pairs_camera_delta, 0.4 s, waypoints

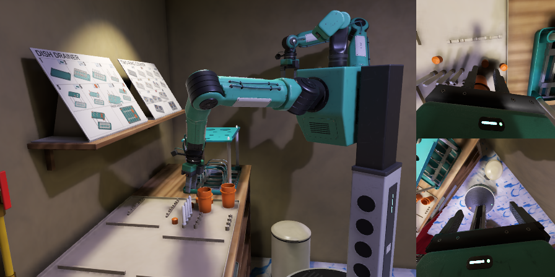R 443 -306 1601, 4 98 19, 75 -16 64, 110. L -75 215 1280, -11 96 26, 45 -18 87, 37. Base. Camera 546, -4 -98 -19

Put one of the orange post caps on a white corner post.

R: position x=+0 y=-1 z=-1 | L: position x=+0 y=+69 z=+15 rotation rx=-2.5 ry=+1.9 rz=-5.5 | base forward=+0 left=+0 turn_left=+0.0
